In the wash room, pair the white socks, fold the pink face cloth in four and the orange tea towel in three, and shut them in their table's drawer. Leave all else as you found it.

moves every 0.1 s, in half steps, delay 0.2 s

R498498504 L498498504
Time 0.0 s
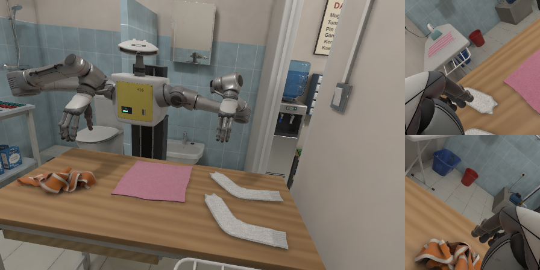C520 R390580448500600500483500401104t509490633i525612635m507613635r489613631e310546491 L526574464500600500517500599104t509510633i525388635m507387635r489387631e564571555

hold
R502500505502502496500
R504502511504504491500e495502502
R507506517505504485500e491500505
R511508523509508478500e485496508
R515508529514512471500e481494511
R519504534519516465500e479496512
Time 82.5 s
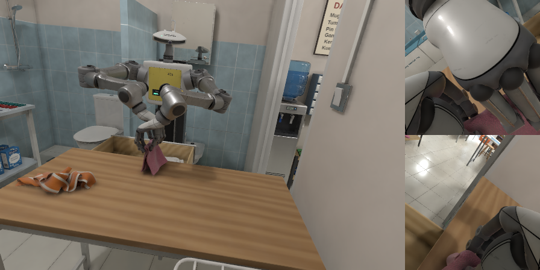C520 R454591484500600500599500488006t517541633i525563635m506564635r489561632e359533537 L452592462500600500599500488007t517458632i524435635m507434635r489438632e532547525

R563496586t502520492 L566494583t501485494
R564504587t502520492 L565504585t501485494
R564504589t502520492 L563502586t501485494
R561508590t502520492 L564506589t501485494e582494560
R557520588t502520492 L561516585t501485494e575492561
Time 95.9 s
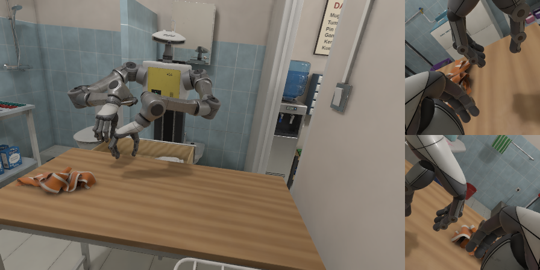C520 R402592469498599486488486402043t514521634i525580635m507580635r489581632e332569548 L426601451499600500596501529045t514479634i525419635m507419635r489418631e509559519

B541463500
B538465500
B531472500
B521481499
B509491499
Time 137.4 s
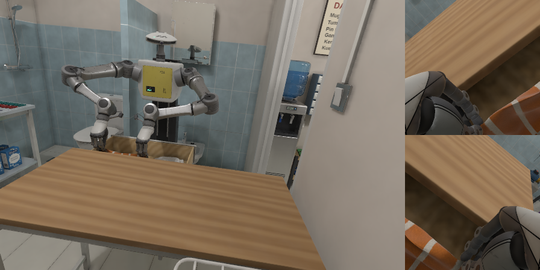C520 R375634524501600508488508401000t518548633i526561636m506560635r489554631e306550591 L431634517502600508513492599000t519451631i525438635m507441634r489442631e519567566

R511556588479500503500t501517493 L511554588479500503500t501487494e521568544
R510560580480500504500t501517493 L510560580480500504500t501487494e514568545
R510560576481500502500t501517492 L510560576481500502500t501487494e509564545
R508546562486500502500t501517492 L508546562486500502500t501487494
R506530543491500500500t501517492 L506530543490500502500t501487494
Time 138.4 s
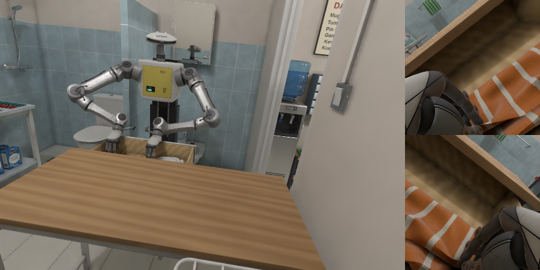C520 R378653553498598482488482402000t518548633i526560636m506560635r489554631e302576605 L434653546497598483512517598000t519451631i525438635m507441634r489442631e525590581

Rt501517493 Lt501487494
R499500502t501517492 L502498501t501487494
R500500500t501517492 L503500499t501487494
Rt501517492 Lt501487494
Rt501517492 Lt501487494
Rt501517492 Lt501487494
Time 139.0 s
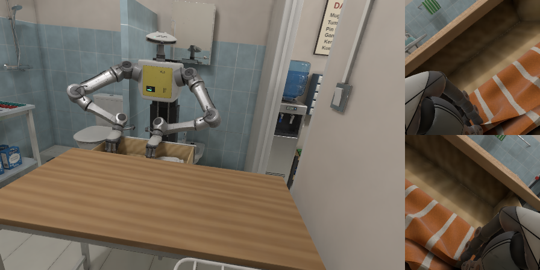C520 R378654553498598483488482402000t518548633i526560636m506560635r489554631e302576605 L434654546498598483512517598000t519451631i525438635m507441634r489442631e525589581

Rt501517493 Lt501487494
R499498502t501515494i497487495m500495498r500501500 Lt500489495i499510496
R499496502t500506497i497493497m500498499r500504500 L501496503t499497499i499507498m500501500r500498500
R498496504t499494501i498500499m500502500r500508500 L503494504t498509502i499500500m500496501r500494500
R498496504t498488502i499504500m500505501r500509500 L503494504t498512503i500498501m500495501r500493500
R498494504t498490502i500502500m500503501r500505500 L503494504t497514503i500497501m500494501r500494500
R498494504t498490501i500505500m500505500r500506500 Lt498510501i501495500m500494500r500495500
R498494504t499497500i500502500m500502500r500503500 L501494503t499504500i500497500m500497500r500497500
Rt499496500i500505500m500505500r500505500 L503494504t499504500i500495500m500496500r500495500
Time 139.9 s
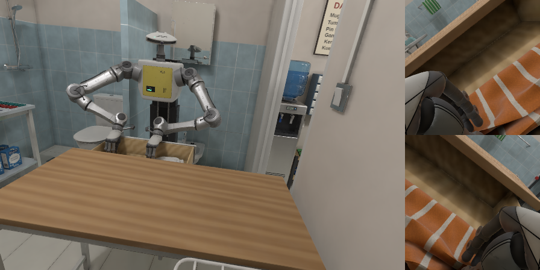C520 R378653553498598483488482402009t516538634i525563635m507563636r489563631e301575606 L435653546498598483512517598012t516463634i525436636m507435635r489435631e526589581

R500494504t500499500i500502500m500502500r500502500 L503494504t500501500i500498500m500499500r500498500
R500494504t499496500i500504500m500504500r500504500 L503494504t499504500i500495500m500496500r500495500
R499482506t500498500i500502500m500502500r500502500e498486495 L502484505t500502500i500498500m500498500r500498500
R501462512t499495500i500505500m500505500r500505500e493476492 L503466508t499505500i500495500m500494500r500495500
R506442516497500501500t500498500i500502500m500502500r500502500e492474494 L505444509501504498500t500502500i500498500m500498500r500498500e512470484
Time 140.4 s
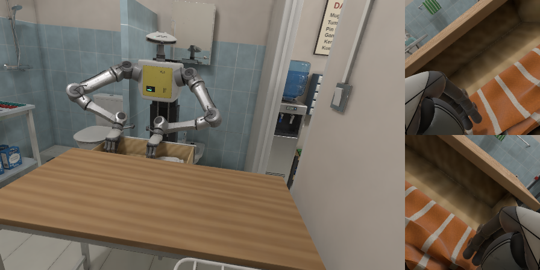C520 R377652554498598483488482402019t516533634i525568635m507568635r489569631e301574606 L435651547498598483512517598022t515469634i525430635m507430635r489429631e527588581

R507432517493498501500t499495500i500504500m500504500r500504500e491478496 L511426505504510497500t499505500i500495500m500495500r500496500e522448477
R511430514486498502500t500500499i500500501m499500500r500500501e495484497 L514414498508518497500i500497500r500497500e536424475
R510436512481496502500i500499500m500499500e496492498 L520408487512526497500e548404479
R514442513479496503500t501504500i500496500m500496500r500497500e501498498 L524410478513530495500e552392481
R516444517479496503500t500504500i500498499m500499500r500497500e504504495 L526420475514530494500e546390487
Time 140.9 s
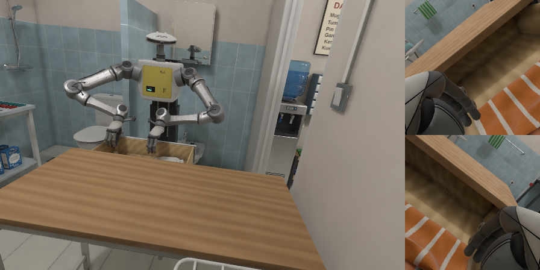C520 R379635557498597475489475404027t515529634i525572636m506572635r489573631e298569605 L438634547498599487522513597034t515474634i525424635m507424635r489424631e534573576

R523448527477496502500t501509498i500495499m500498499r500494500e512514495 L527426473517530493500e537388492
R532456540474496503500t500501500i500497500m500497500r500497500e523532494 L529430472517528493500e533388496
R544472557470496503500t500502500i500497500m500495500r500495500 L531428468517528493500e524392501
R557492575468496502500t500499501i500497500e557610521 L530430466518528491500e517396502
R566504588466496501500t500502501i500496500m500495500r500495500e565646554 L526436470515526492500e508410502
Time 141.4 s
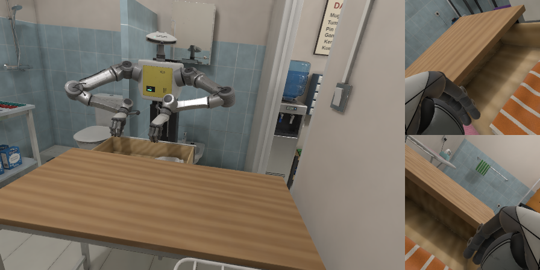C520 R385622563497589455494454411016t516535633i525567635m506568635r489567632e303575604 L445614541502600501548498588035t514475634i525424635m507424635r489423631e544544575

R567510595466498501500t500502501i500496500m500495500e571650579 L519450480512518495500e503434504
R564516591465498503500t501503500i500496500m500495500r500494500e567630595 L512466488506510496500
R560528583465498503500t501505500i500496500m500495500r500494500e556608605
R546552565472498502500t501505500i500496500m500495500r500494500e536586613 L502498501500502500500
R531582542487498500500t501504500i500496500m500495500e516562617
